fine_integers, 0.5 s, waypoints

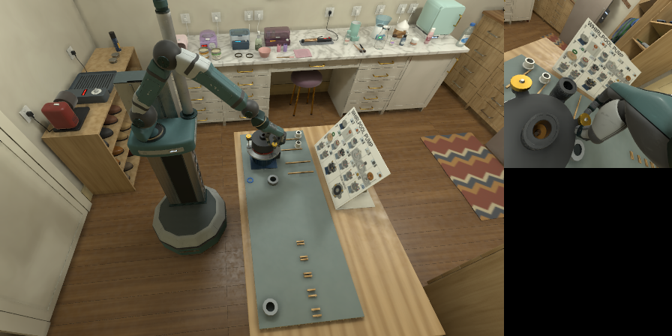R 173 582 1071, 0 0 -100, 21 98 0, 14, tips 16 27 124, 15 68 126, 6 44 70. Base. Camera 985 396 1921, -62 6 -78, 10 99 0
17253,58203,107062,-3391,-31230,51,1420,1608,2703,12441,1497,6839,12556,640,4407,7046,0,0,0

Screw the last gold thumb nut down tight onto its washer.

17311,58196,107059,-3427,-31235,54,60,113,3786,12412,3029,5821,12467,636,4404,7055,1,0,-5
